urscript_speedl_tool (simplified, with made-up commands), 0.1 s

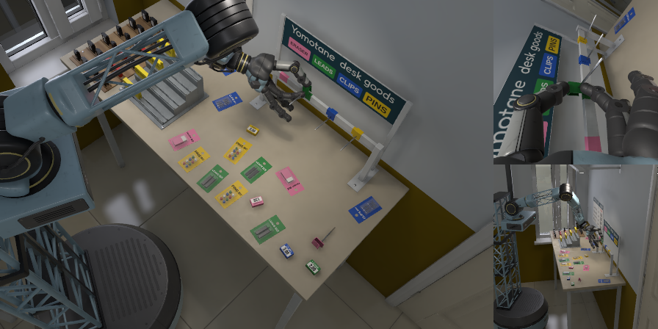R 207 1018 869, 93 23 -28, -30 93 -23, 19, tips 0 -24 175, 30 100 173, 0 19 178, -30 100 173. Base. Camera 2087, 3 86 50, 100 -4 0

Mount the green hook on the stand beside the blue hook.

speedl(in_tool([-0.013, 0.010, 0.008, -0.26, -0.01, 0.11]), a=5)
rq_move(249)
set_thumb([0.000, 0.000, 0.000])
set_index([0.000, 0.016, -0.008])
set_middle([0.000, 0.000, 0.000])
set_ring([0.000, 0.015, -0.008])
set_base([0.000, 0.000, 0.00])
